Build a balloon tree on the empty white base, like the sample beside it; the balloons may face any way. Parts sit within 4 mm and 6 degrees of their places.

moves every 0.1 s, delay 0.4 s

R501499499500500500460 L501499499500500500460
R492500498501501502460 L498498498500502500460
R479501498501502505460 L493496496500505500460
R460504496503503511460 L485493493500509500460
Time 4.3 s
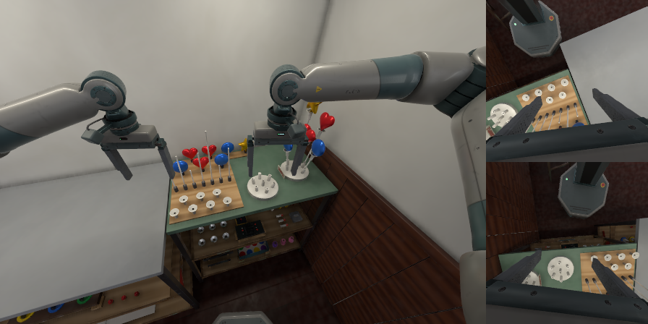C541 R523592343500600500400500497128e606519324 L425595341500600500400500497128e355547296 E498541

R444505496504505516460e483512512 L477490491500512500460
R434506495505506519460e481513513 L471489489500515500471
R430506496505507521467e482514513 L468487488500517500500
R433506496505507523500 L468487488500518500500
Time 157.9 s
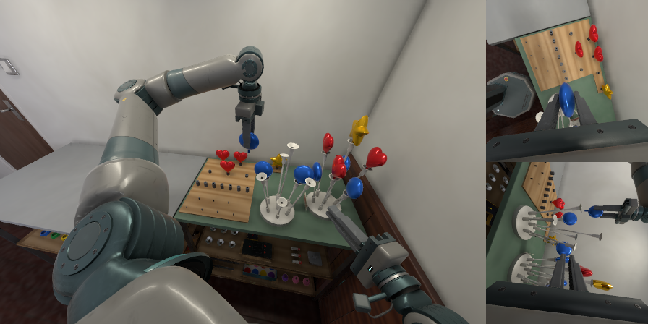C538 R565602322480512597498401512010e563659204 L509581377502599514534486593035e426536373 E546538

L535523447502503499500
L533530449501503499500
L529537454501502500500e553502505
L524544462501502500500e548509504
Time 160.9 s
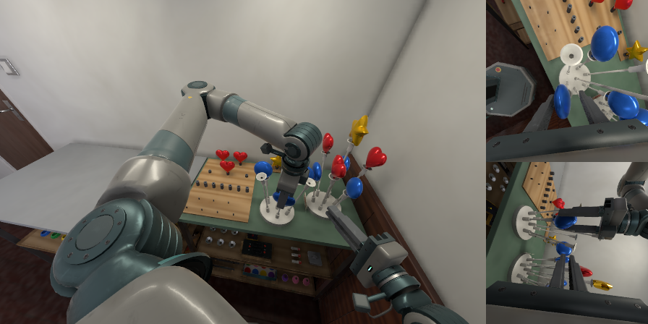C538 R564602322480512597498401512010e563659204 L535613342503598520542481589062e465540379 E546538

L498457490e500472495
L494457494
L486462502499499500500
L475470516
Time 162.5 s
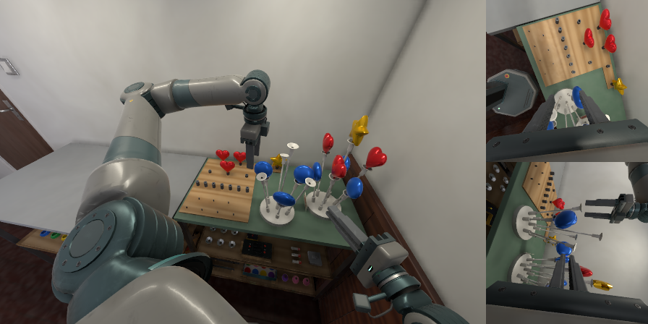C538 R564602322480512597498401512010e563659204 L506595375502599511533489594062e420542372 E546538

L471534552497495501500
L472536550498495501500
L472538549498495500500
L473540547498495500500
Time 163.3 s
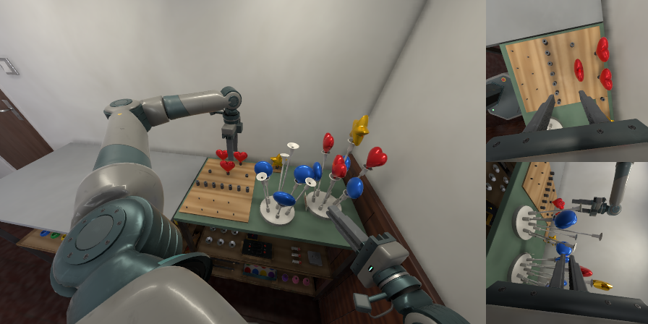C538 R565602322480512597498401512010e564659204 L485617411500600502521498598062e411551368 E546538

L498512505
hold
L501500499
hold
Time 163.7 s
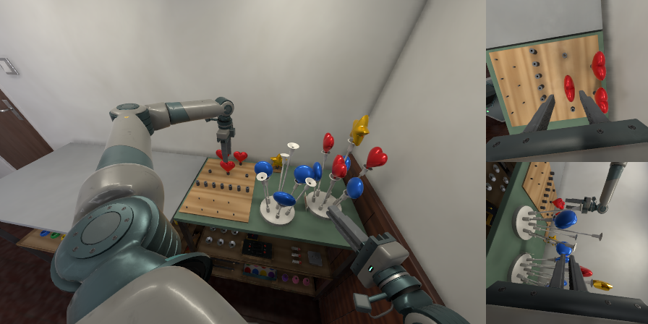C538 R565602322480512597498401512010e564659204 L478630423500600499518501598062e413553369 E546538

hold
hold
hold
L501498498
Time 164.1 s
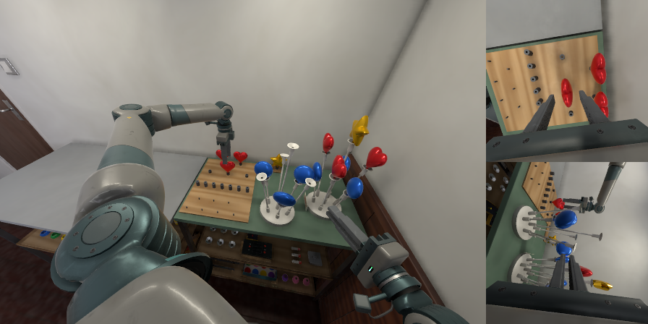C538 R565602322480512597498401512010e563659204 L478633424500600500518500598062e413554369 E546538

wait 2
L500507499500500500481
L500517499
L499529498
L500534498
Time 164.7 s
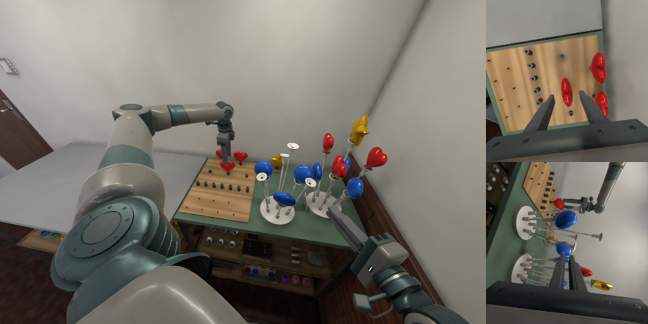C538 R565602322480512597498401512010e563659204 L478633424500600500518500598062e413554369 E546538

L499531499
L500525499
L500514499
hold
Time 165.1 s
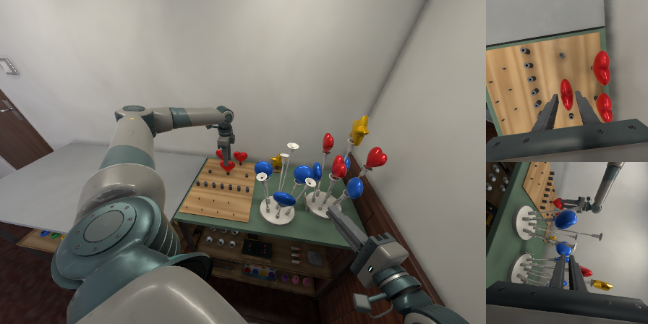C538 R565602322480512597498401512010e563659204 L478641424500600500518500598043e415556370 E546538

hold
hold
L500498498500500500492
hold
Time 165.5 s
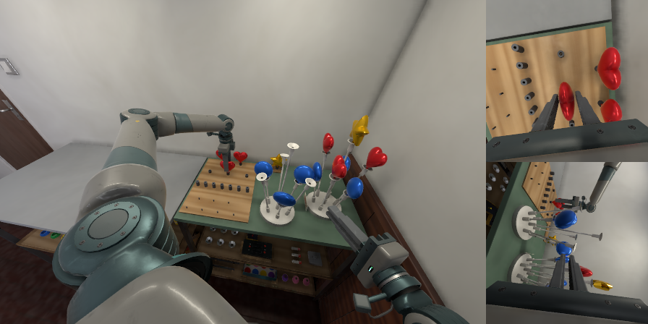C538 R565602322480512597498401512010e563659204 L478648424500600500518500598043e416558370 E546538

hold
hold
L500497499
L500488499
L501476498
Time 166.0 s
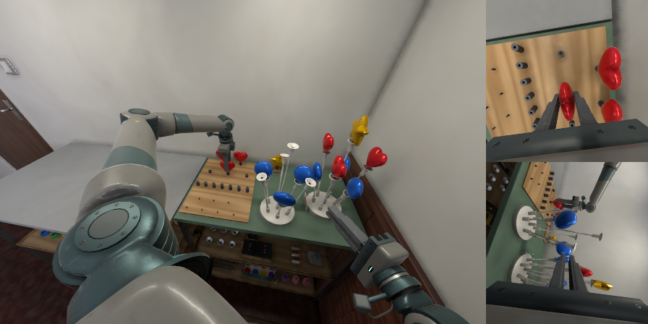C538 R565602322480512597498401512010e563659204 L478648424500600500518500598036e416558370 E546538

L508462495499501500500
Re501500501 L516454491498502500500e507487503
L527450486497503500500e515485507
L535451482496504501500e523484510
L541453479495505501500
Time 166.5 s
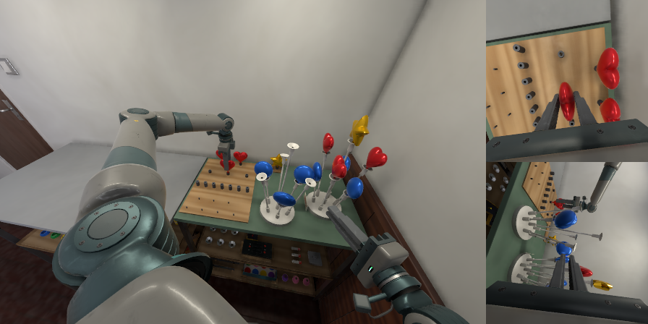C538 R565602322480512597498401512010e563659204 L478643423500600500518500598036e415556370 E546538

L543455478494505501500
L545456478494505500500
L546457477493505500500
L547458477493506500500
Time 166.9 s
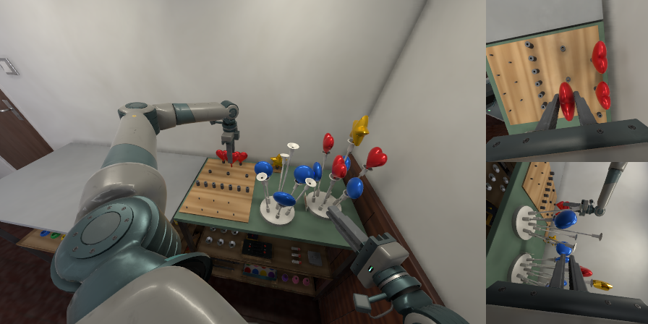C538 R565602322480512597498401512010e564659204 L487627419500600496521504598036e420551372 E546538

L547458477493506501500e543481509
L547458477494506501500
L547458477494506501500
L547458476494506500500
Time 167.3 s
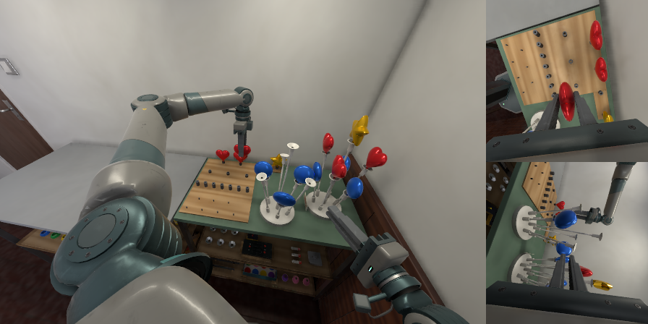C538 R565602322480512597498401512010e564659204 L503613412499599489527511596036e432546376 E546538

L547459476494505500500
L547461474494505500500
L547465473495505500500e549482499
L544472473496504500500e544483497
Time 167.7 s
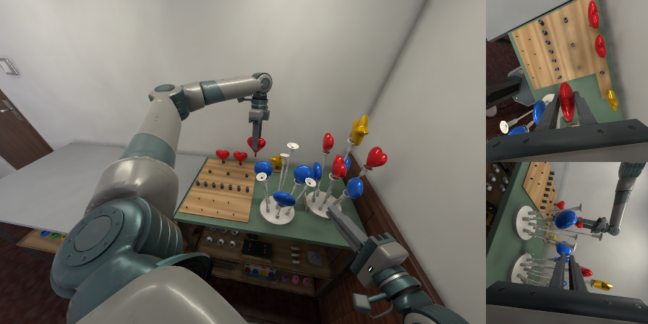C538 R564602322480512597498401512010e563659204 L519599405497598482534518592036e447540378 E546538

L539481474497503500500
L527494479498502500500
L515504485
L505507492
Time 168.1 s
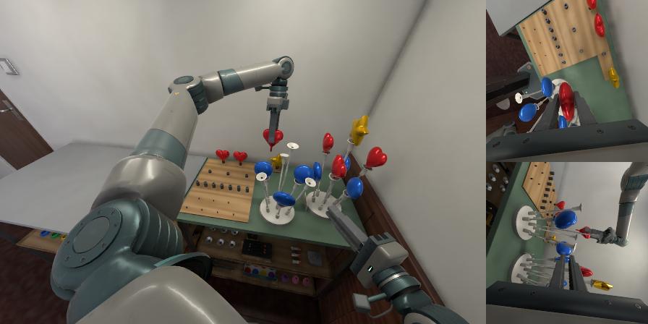C538 R564602322480512597498401512010e563659204 L535586396495597475540525588036e463534378 E546538

hold
L500500497
hold
hold
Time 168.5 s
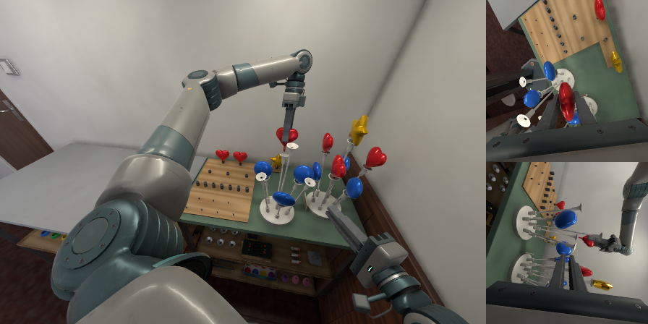C538 R564602322480512597498401512010e563659204 L543584390494596473542527587036e469533378 E546538

hold
hold
L499504498
L498508497
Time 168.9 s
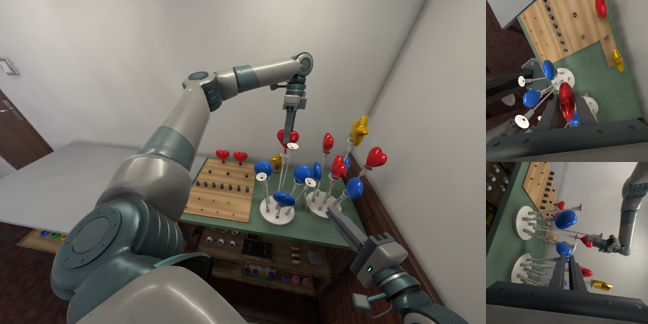C538 R564602322480512597498401512010e563659204 L544585390495596473542527587036e469533378 E546538

L498511496
L499510496
L499510495
L499509494
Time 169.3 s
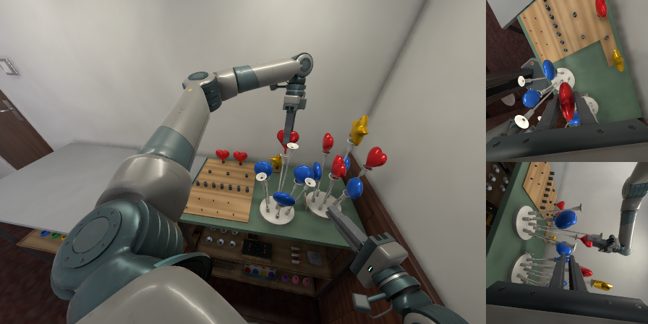C538 R564602322480512597498401512010e563659204 L544586389495596473542527587036e468534378 E546538

L499507495
hold
hold
hold
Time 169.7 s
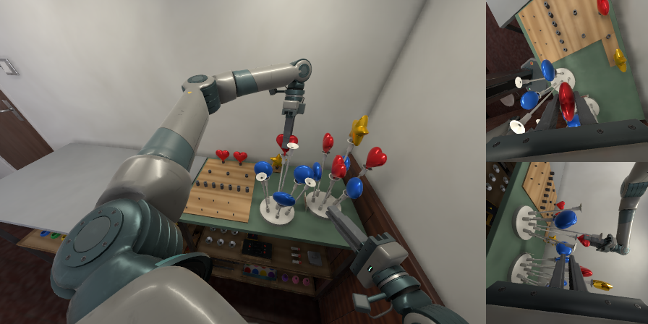C538 R564602322480512597498401512010e563659204 L543590388495596473542527587036e467536378 E546538

L500499498501500500526
hold
hold
hold
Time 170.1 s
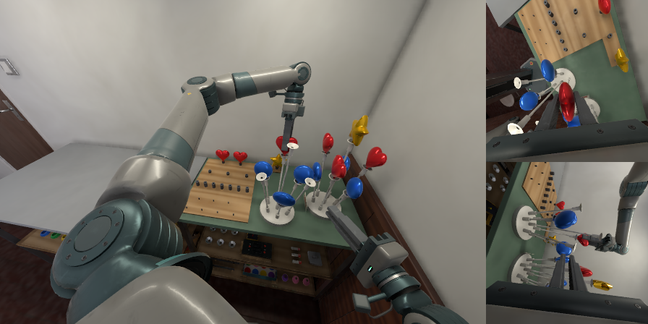C538 R564602322480512597498401512010e563659204 L543591388495596473542527587036e467537379 E546538

L500496499
L501486502
L502474505
L502463508
L501459510e513478494
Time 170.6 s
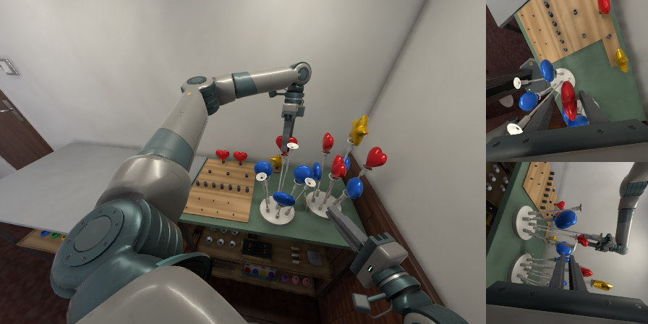C538 R564602322480512597498401512010e563659204 L543591388495596474542526587062e466537379 E546538

L493468513e507479495
L484482517501499500500e496482496
L470502523503497500500e479494500
L460516529504496500500
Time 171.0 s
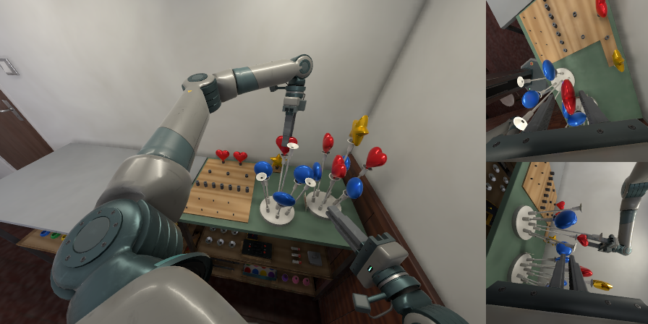C538 R564602322480512597498401512010e563659204 L544583390495596474542526587062e469532377 E546538

L453528533506495500500
L453535535506495500500
L455539536507494500500
L458541537507494500500e468520501
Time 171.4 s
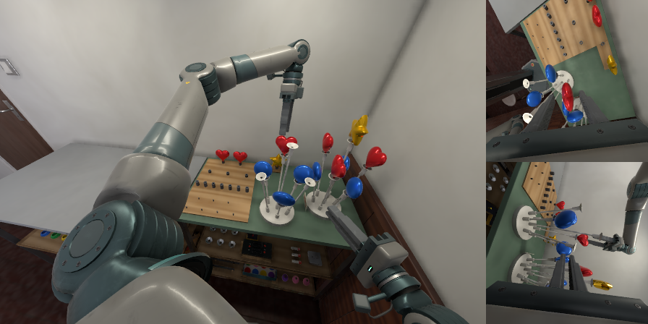C538 R564602322480512597498401512010e563659204 L538578397495597475540525588062e463528377 E546538

L460542539508493500500e472517500
L462543541508493500500
L464543542508493499500
L467544543507494499500
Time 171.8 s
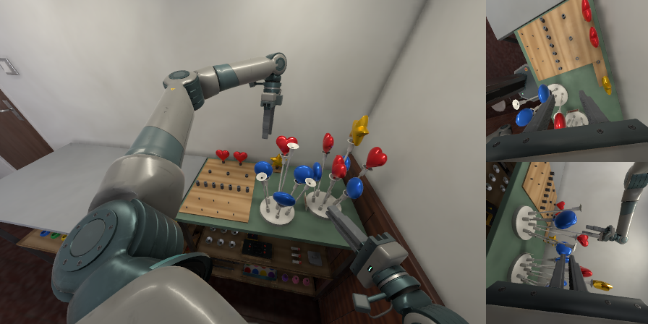C538 R564602322480512597498401512010e563659204 L522590409497598482534518592062e450535378 E546538

L469545543507494499500
L471545544507494500500
L473546542507494500500
L476545539506495500500
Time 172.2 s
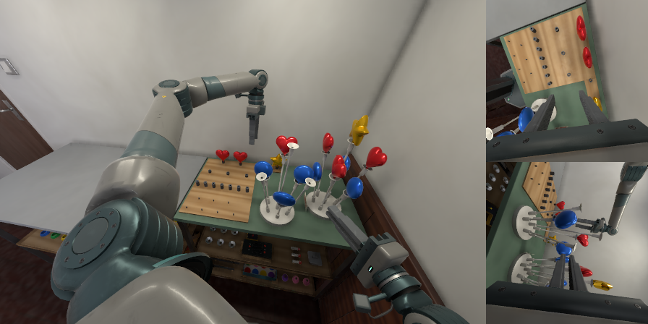C538 R564602322480512597498401512010e563659204 L509605424499599490527510596062e443542378 E546538

L483540529
L490531518503498500500
L496518507
L499508501
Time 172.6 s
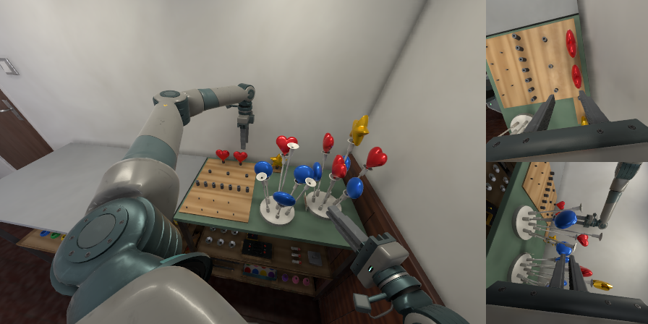C538 R564602322480512597498401512010e564659204 L500622439500600497520503598062e443549378 E546538

hold
hold
L500498499
L500500499501500500481
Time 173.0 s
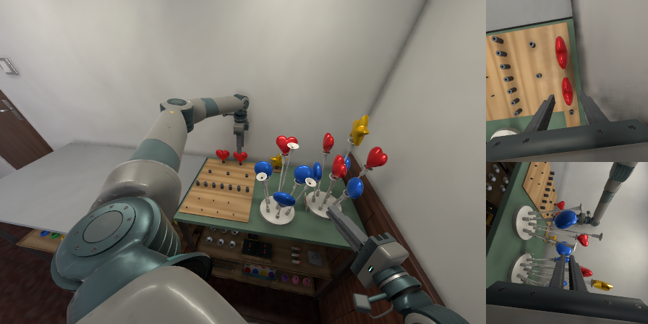C538 R564602322480512597498401512010e563659204 L496632446500600499518501598062e444553379 E546538

L500507499
L500517498
L500528498500500500500
L500534499
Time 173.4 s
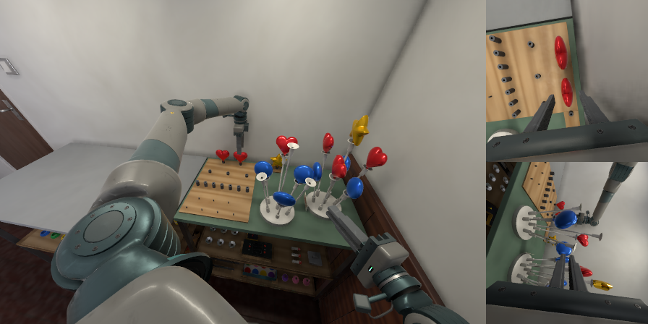C538 R564602322480512597498401512010e563659204 L496633446500600500517500598053e444553379 E546538

L500531499e510513501
L500524499
L500513498
L500505498
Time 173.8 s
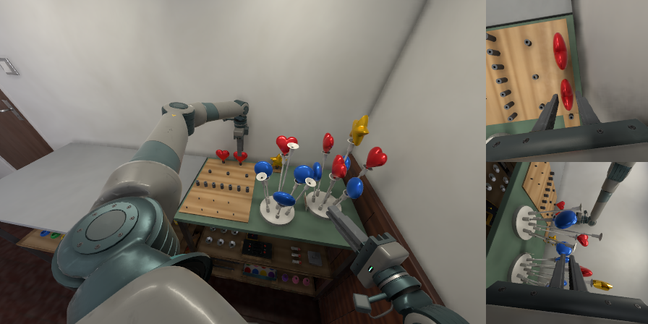C538 R564602322480512597498401512010e564659204 L496641446500600500517500598043e445557379 E546538

hold
hold
hold
L500498499500500500492
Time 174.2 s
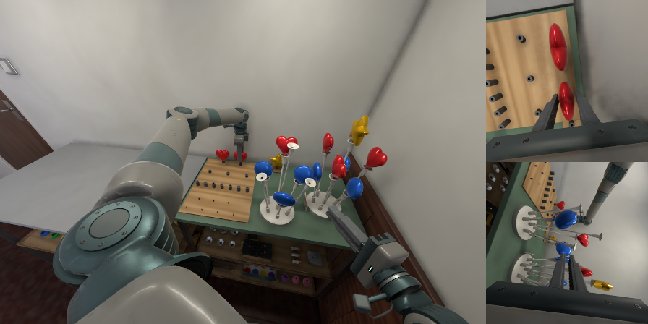C538 R564602322480512597498401512010e563659204 L496648446500600500517500598043e447560379 E546538

hold
hold
L500499498
hold
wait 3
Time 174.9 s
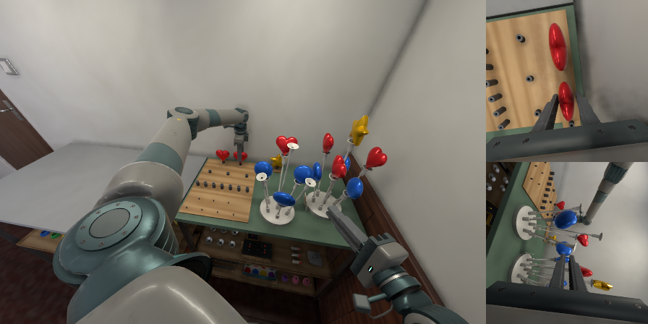C538 R564602322480512597498401512010e563659204 L496648446500600500517500598043e447560379 E546538

L499492498
L499480498
L503465496501499500500
L508452490501497500500
L514443484501494500500
